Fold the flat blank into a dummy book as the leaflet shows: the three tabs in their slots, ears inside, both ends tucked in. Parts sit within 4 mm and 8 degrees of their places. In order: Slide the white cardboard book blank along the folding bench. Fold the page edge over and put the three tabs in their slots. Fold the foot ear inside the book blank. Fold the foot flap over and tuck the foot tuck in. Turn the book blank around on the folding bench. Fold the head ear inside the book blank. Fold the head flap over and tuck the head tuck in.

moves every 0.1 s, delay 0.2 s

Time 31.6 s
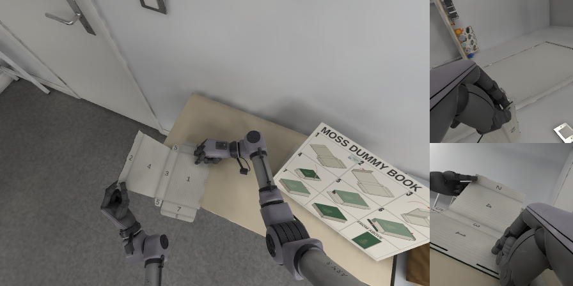C570 R480698307435574483424437517000t521544580i521550625m505544574r489540566l473538560e543650240 L424666278527461588596517478000t515461623i521447625m505451623r488458556l472460551e459649169 E492569

L514490496505501519500
L514491496505501519500
L514492496505500519500
L514493496505500519500
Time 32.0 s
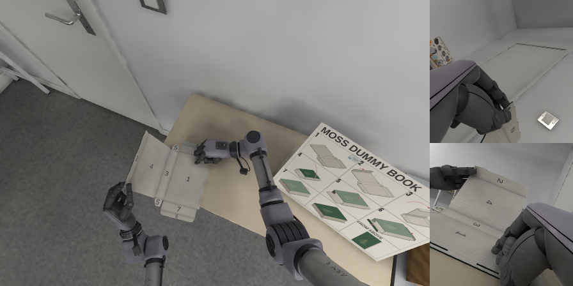C570 R480698307435574483424437517000t521544580i521550625m505544574r489540566l473538560e543650240 L431662276538465586588544479000t516461623i521447625m505452623r488458556l472460551e457649170 E492569

L515494496505500519500t500483494i499513495m500502499r500499499l500499499
L516494495505501519500
L516495495504501519500
L516496495504500519500
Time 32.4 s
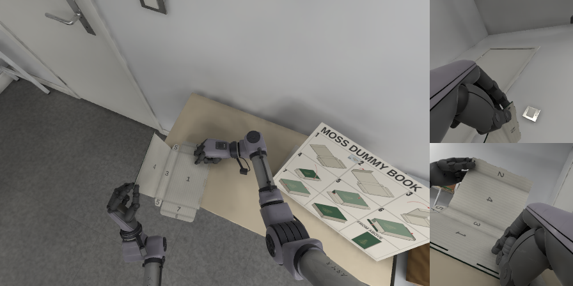C570 R480698307435574483424437517000t521544580i521550625m505544574r489540566l473538560e543650240 L438659275546471584573567483000t515461624i521447626m505451623r488457555l472460551e456650170 E492569

Ri500502500 L516497495505500519500
L516498496505500519500
Ri500502500 L516498496505501519500
R499503500i500502500 L516499495505501519500
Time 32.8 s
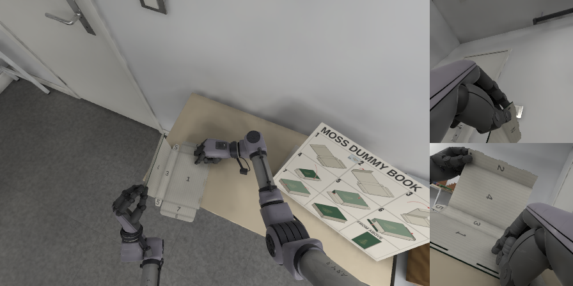C570 R480698307435574483424437517000t521544580i521550625m505544574r489540566l473538560e543650240 L445658273553479582552585488000t515461624i521447626m505451623r488457555l472460551e454650170 E492569

R499502503500501499500i500502500 L516500495505500519500
R500502508500502498500i500502500 L516501495505500519500
R500502513500504498500 L516502495504501519500
R501502515500505498500i500501500 L516503496504501519500
